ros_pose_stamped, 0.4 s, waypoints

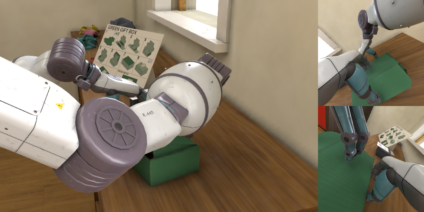R 805 -22 59, 0 0 -100, 14 99 0, 50, tips 22 23 153, 30 93 155, 6 93 155. L 641 -10 130, 17 -1 -99, -98 6 -17, 101, tips 21 3 153, 30 -118 155, 6 -119 154. Base. Camera 248 -772 535, 50 78 -38, 84 -54 -1
right_pose: {position: {x: 0.8055, y: -0.0218, z: 0.0592}, orientation: {x: 0.073, y: 0.997, z: 0.001, w: 0.001}}
right_gripper: {position: 0.0497}
right_thumb: {thumb_x: 0.0218, thumb_y: 0.0230, thumb_z: 0.1535}
right_index: {index_x: 0.0301, index_y: 0.0929, index_z: 0.1546}
right_middle: {middle_x: 0.0056, middle_y: 0.0933, middle_z: 0.1546}
left_pose: {position: {x: 0.6410, y: -0.0095, z: 0.1302}, orientation: {x: -0.682, y: 0.726, z: -0.061, w: 0.057}}
left_gripper: {position: 0.1010}
left_thumb: {thumb_x: 0.0213, thumb_y: 0.0031, thumb_z: 0.1533}
left_index: {index_x: 0.0301, index_y: -0.1180, index_z: 0.1548}
left_middle: {middle_x: 0.0058, middle_y: -0.1186, middle_z: 0.1545}
base: {forward: 0.0000, left: 0.0000, turn_left: 0.000}

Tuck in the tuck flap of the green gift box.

right_pose: {position: {x: 0.8055, y: -0.0218, z: 0.0588}, orientation: {x: 0.073, y: 0.997, z: 0.001, w: 0.000}}
right_gripper: {position: 0.0499}
right_thumb: {thumb_x: 0.0219, thumb_y: 0.0232, thumb_z: 0.1535}
right_index: {index_x: 0.0302, index_y: 0.0929, index_z: 0.1552}
left_pose: {position: {x: 0.6581, y: -0.0102, z: 0.1258}, orientation: {x: -0.681, y: 0.725, z: -0.074, w: 0.068}}
left_gripper: {position: 0.0992}
left_thumb: {thumb_x: 0.0217, thumb_y: 0.0014, thumb_z: 0.1535}
left_index: {index_x: 0.0301, index_y: -0.1187, index_z: 0.1548}
left_middle: {middle_x: 0.0058, middle_y: -0.1185, middle_z: 0.1545}
base: {forward: 0.0001, left: 0.0000, turn_left: 0.000}
